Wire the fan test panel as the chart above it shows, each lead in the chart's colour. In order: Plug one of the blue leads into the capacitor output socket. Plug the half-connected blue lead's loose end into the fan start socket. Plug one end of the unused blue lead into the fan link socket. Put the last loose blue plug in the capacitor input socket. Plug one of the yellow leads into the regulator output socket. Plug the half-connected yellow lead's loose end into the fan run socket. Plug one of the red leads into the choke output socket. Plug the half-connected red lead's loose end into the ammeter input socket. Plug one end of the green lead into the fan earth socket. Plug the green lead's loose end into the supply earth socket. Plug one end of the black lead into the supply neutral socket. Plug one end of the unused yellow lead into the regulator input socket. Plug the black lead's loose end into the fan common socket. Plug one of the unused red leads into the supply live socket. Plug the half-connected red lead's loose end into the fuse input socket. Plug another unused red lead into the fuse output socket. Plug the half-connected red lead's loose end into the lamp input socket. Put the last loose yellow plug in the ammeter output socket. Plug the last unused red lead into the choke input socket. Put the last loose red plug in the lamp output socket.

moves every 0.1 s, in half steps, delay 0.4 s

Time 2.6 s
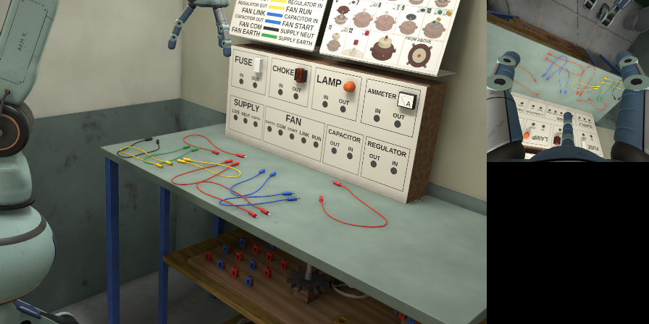C519 R480542580500600500440500580142t500418647i571541647m429541647e398499558

hold
B504501501
B513505505
B526510510
B539515515
B549519518
B554522520
B556523521
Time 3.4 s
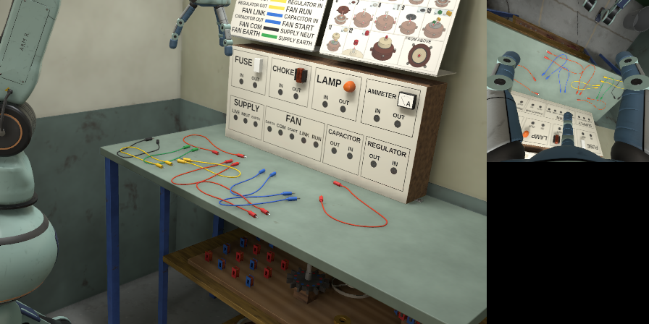C519 R481542583500600500439500579142t500418647i571541647m429541647e399499560

B555522521
B550520519
B543517516
B532512512
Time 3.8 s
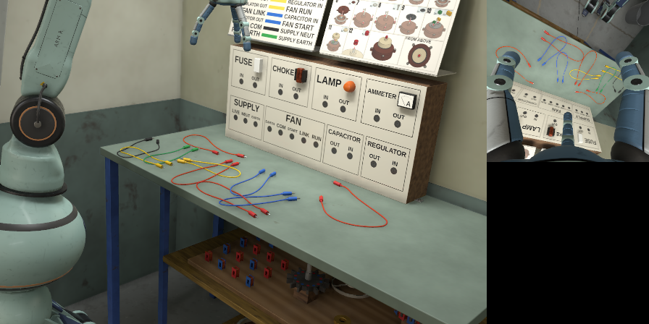C519 R491542609500600500435500576142t500418647i571541647m429541647e409499579

B519507508
B508503503
hold
hold
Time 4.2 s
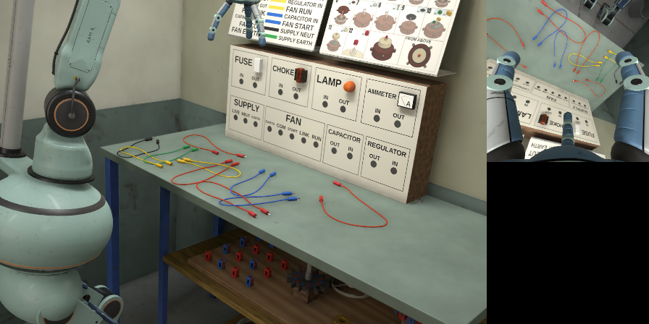C519 R500543636500600499431500572142t500418647i571541647m429541647e420499602

hold
hold
hold
hold
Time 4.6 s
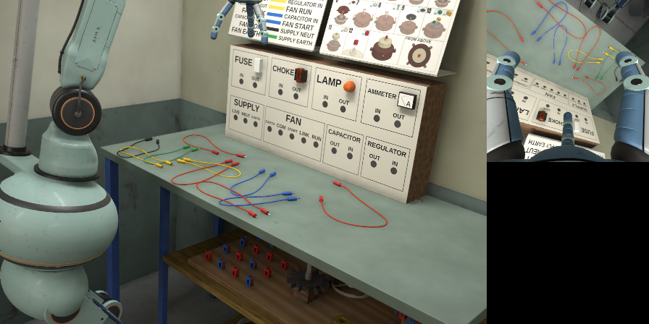C519 R501542639500600500430500572142t500418647i571541647m429541647e422499607

hold
R500504500
R500516500e500514500
R500528500e502532501
R498540499e502544501
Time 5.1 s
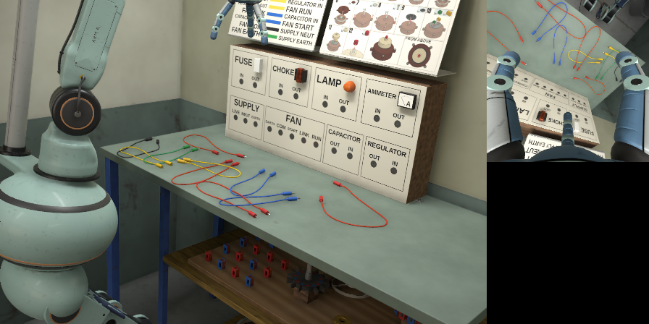C519 R501542639500600500430500572142t500418647i571541647m429541647e422499607

R500548500e500544500
R502552501e497542501
R502548501e499540502
R500546500e499542502
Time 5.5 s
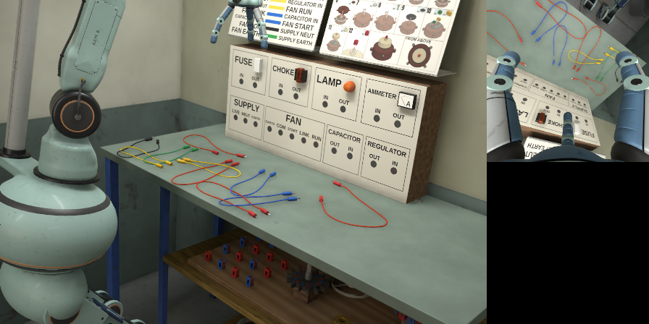C519 R501546639500600500430500572142t500418647i571541647m429541647e422502607

R500542500e499542502
R500546500e501542503
R500546500e501542503
R500542500e500542504
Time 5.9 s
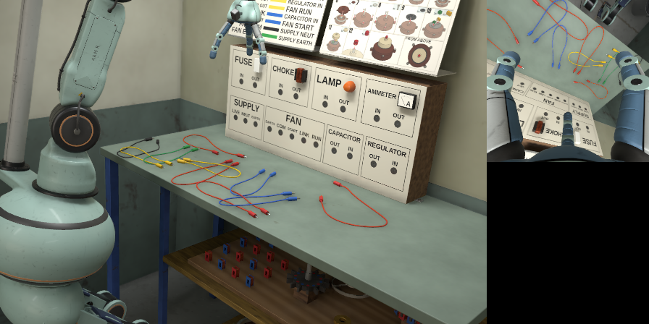C519 R501557639500600500430500572142t500418647i571541647m429541647e422512607

R500542500e500544504
R500540500e500544504
R500532500e500544504
R498518499e500534504
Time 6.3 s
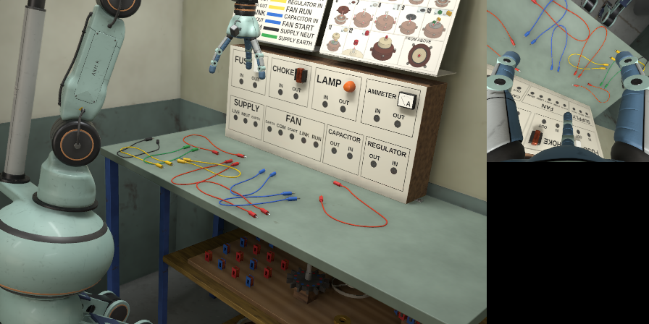C519 R501567639500600500430500572142t500418647i571541647m429541647e422521607

hold
hold
hold
hold
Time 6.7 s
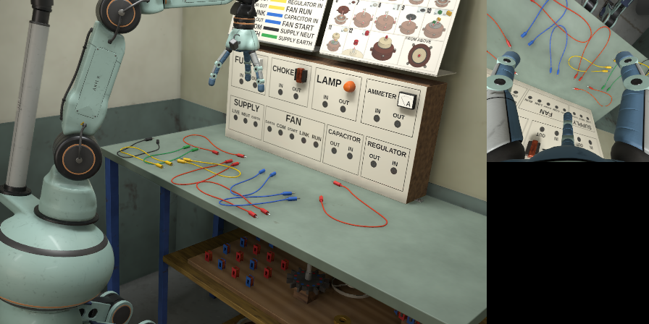C519 R501575639500600500430500572142t500418647i571541647m429541647e421530608

hold
R506516507499506502500t500508500i493496500m507496500
R510530516500516504500t500512500i490494500m510494500
R516544523500534504500t500511500i490495500m510495500
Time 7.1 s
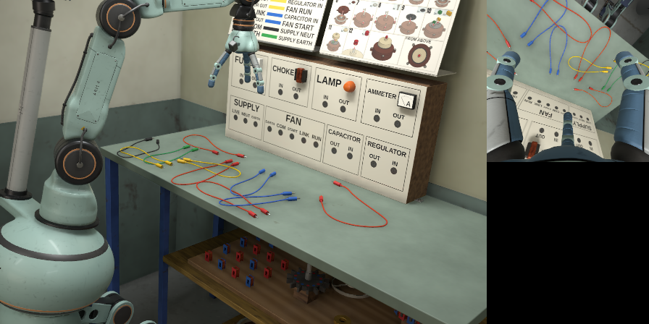C519 R501576639500600500430500572142t500418647i571541647m429541647e421532608

R515550525500550504500t500508499i491495499m509495499
R513546524501560503500t500506500i491495500m509495500
R513540519502564501500t500505500i491494500m509494500
R510534516501564498500t500506500i490494500m510494500
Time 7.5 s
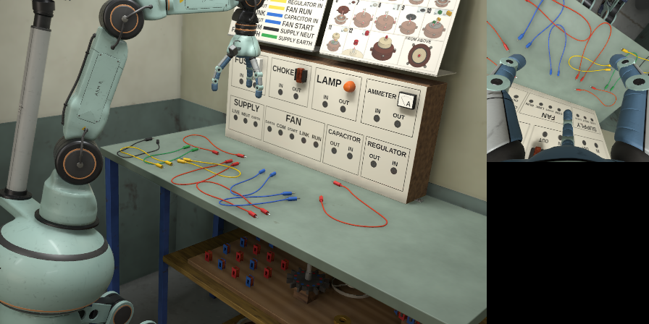C519 R502580641498600500437499577128t500428647i562536647m438536647e423533609

R508532515501564498500t500507500i490494500m510494500
R507530514503562499500t500508500i490494500m510494500
R507528512503564499500t500508500i490494500m510494500
R507528512503564499500t500508500i490494500m510494500
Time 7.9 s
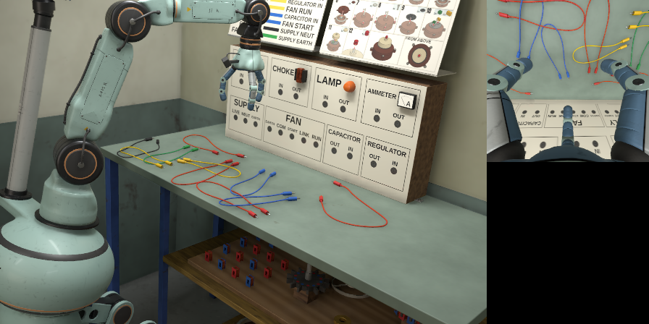C519 R505590646496600501477498597106t500436647i552530647m448530647e427534611

R507528512504566500500t500508500i489494500m511494500
R507526512504564500500t500508500i489494500m511494500
R507524512504564500500t500511500i489494500m511494500
R507526512504566502500t500512500i489494500m511494500
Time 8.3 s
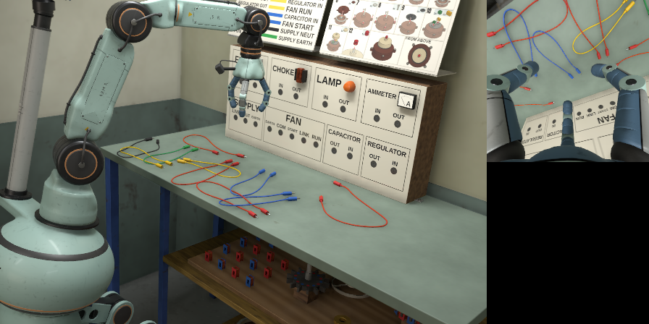C519 R506596649499600504525497597081t500446647i539523647m460523647e427535611

R506526511505566503500t500512500i489494500m511494500
R506524511505566503500t500512500i490494500m510494500
R506524511506564501500t500513500i495497500m505497500
R506524511505564503500t500513500i497498500m503498500
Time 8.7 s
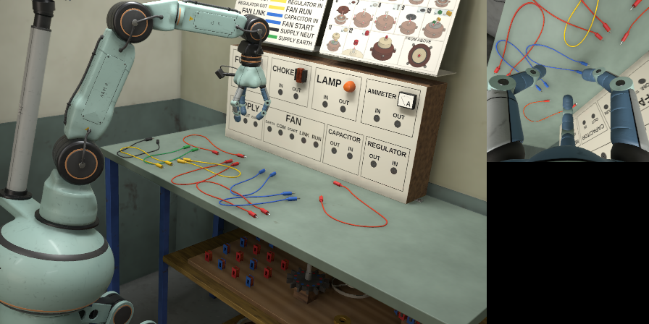C519 R508602652501600506567494574054t500457647i527515647m473515647e428535612

R505524509505564503500t500504500i497498499m503498499
R505524509507564503500t500506497i490494495m510494495
R506524511507566503500t500505500i499500500m501500500
R506524511507564503500t500506498i495497497m505497497
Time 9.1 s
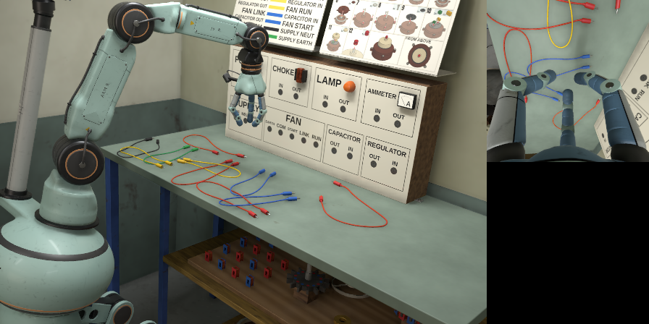C519 R510607654504600509594494533028t500473647i517510647m483510647e428535612

R507524510506564505500t500510496i490494494m510494494
R505526509508566506500t500500501i504502502m496502502
R504526511508564506500
R504526511508564506500i508505504m492505504
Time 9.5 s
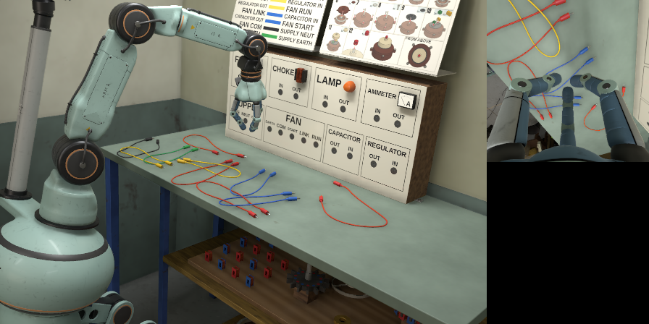C519 R511612656506599511599496485015t500481646i512507645m488507645e429536613

R507526510508562506500
R507528510508564506500
R506528511508564506500
R504528511509562509500
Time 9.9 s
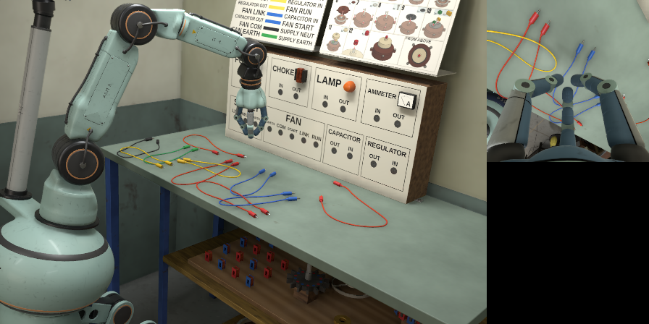C519 R512618659508599514580502440016t500483646i514508646m486507646e430536614

R505530509509564509500
R507532510509566509500
R506532511509564509500
R504536511508564511500
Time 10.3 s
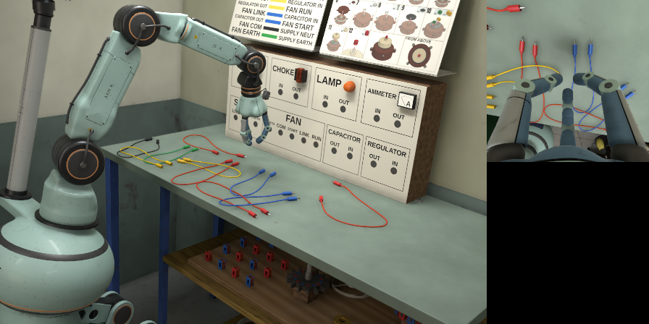C519 R513624661510598515544510411019t500482647i515509647m485509647e432537615

R507540510508562511500
R507540510507560510500
R507540510507554510500
R508536506504536506500
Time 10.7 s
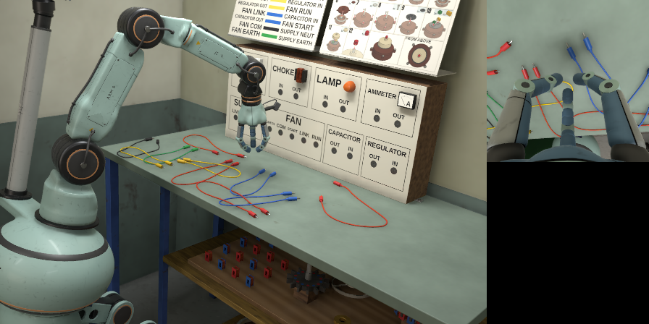C519 R514631663511598517496518402020t500482647i515509647m485509647e434539616

R510528502502518505500
R506514501501506503500
R502504501500502500500
hold
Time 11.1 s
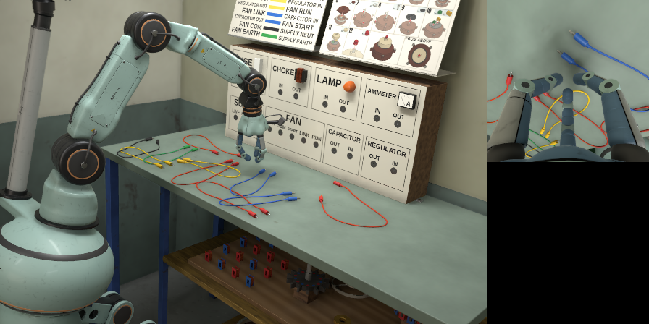C519 R516640665511598517455520413020t500482647i515509647m485509647e438541618

hold
R518510504
R532520508
R530524507
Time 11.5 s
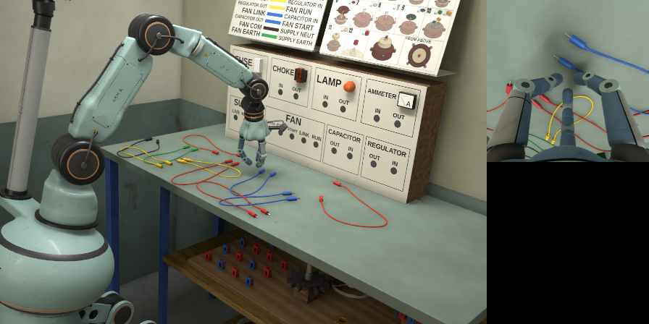C519 R517642666510598517450520416020t500482647i515509647m485509647e440543620

R517520506
R507516503
R502512501
R500508500
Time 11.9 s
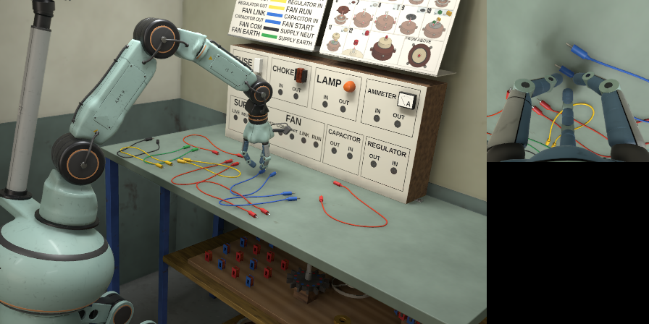C519 R521645667510598517450520415020t500482647i515509647m484509647e444545621

R500506500
R500504500
hold
hold
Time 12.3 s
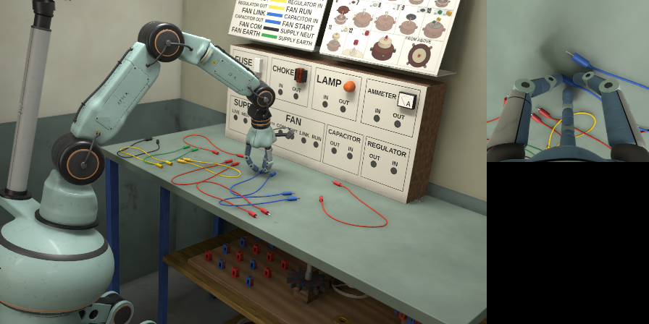C519 R522648667510598517450520415020t500482647i515509647m484509647e446547622

R502502501
R501504503
R501504503
R503504504t500499500
R503504504
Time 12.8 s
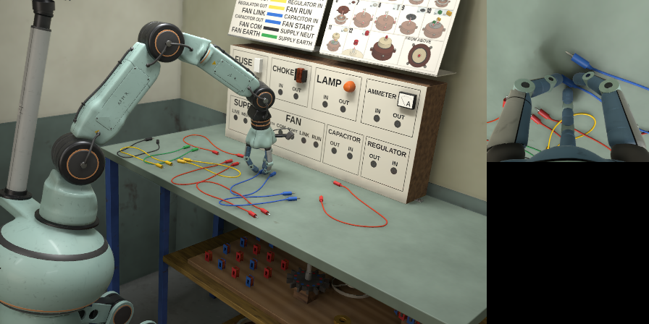C519 R522649667510598517450520416019t500482647i515509647m484509647e447547622

R501506503
hold
R499506502
Rt500499501
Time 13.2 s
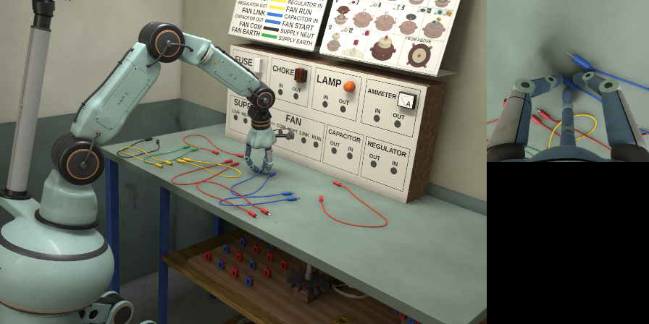C519 R523649668510598517450520416019t500483646i515509647m484509647e447548622

R500504500
hold
hold
R500506500504500500500i495497500m505498500
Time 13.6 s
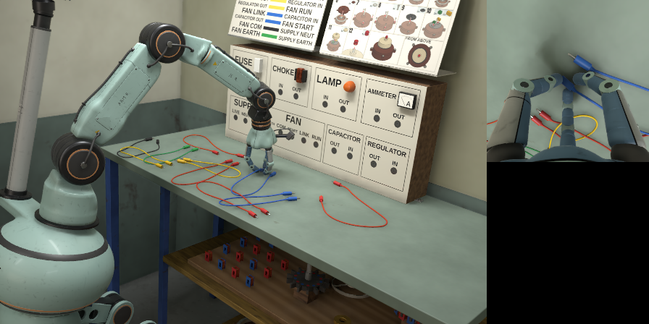C519 R523649668510598517450520416020t500482646i515509647m484509647e447548623

R502508501508500497500
Rm505497500
Rm501500500
R501508503500500500500t500504498i494497497m506497497
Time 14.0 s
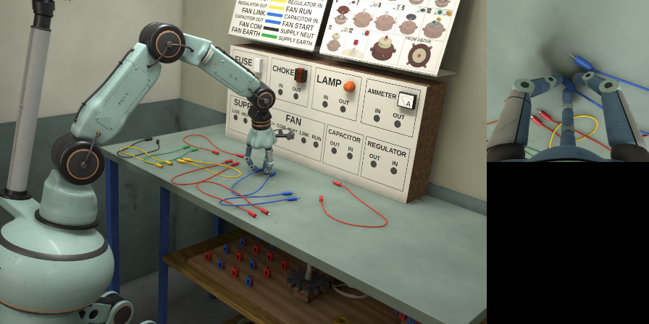C519 R523649668511598517450520416019t500482646i515509647m485509647e447548623

R501506503t500506498i493496496m507496496
R501502503i493496496m508496496
R499498502t500506498i492496496m508495496
R500488500i491495495m509494495
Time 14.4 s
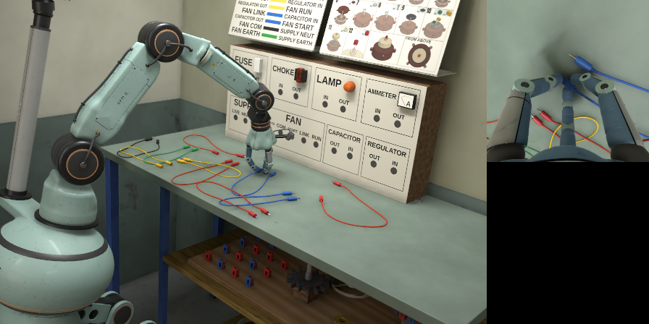C519 R523649668512597521451524416014t500482646i512506647m488507647e447547622

R500480500t500506497i489495494m511494494
R500476500t500505498i488495494m512495494
R500476500i487497494m514495493
R500484500t500503499i486497493m516495492
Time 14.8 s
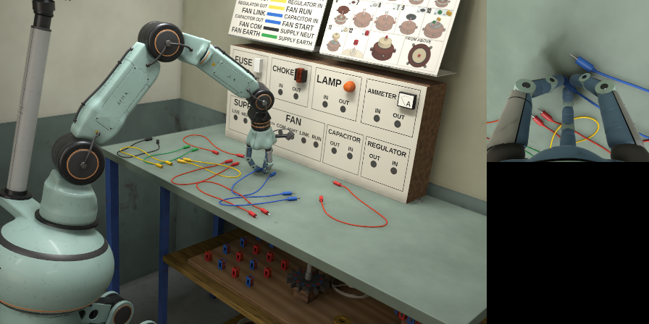C519 R523649669512597521451524416011t500485646i511506646m488506646e446547622

Rt500504498i485497492m516495491
Ri484497492m517495491
Ri484497491
Ri483497491
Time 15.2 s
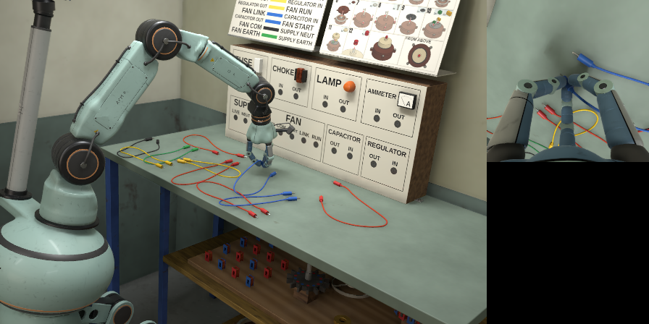C519 R523644669512597521451524416007t500489644i510503646m489504646e445546621

Ri483498491m516495491
Ri484498492
Rt500503499
Ri484498492
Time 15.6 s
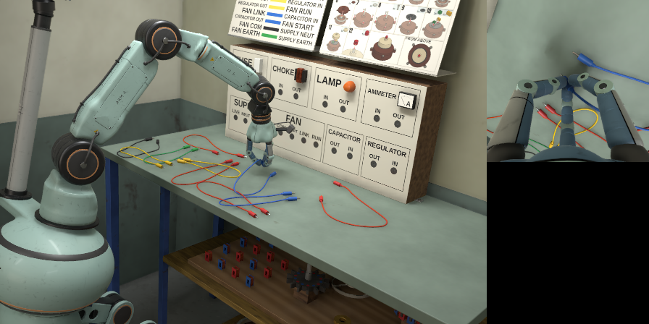C519 R523644669512597521451524416006t500489644i510503645m489505646e445546621

Rt500502499m517496491
hold
Ri483499491
Rm517495490
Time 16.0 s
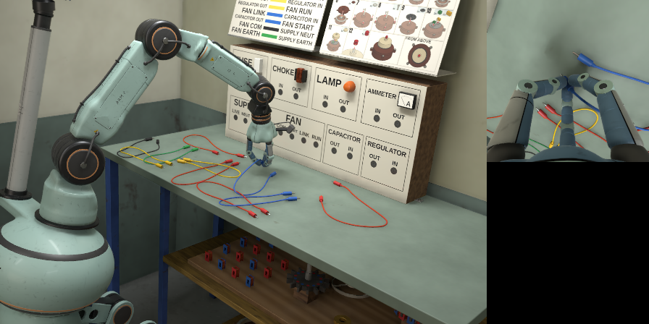C519 R523644669512597521451524416006t500490644i510504645m489505646e445546621

Rt500501500
R500498500i482499491m518495490
R500484500503502499500
R500464500506504496500
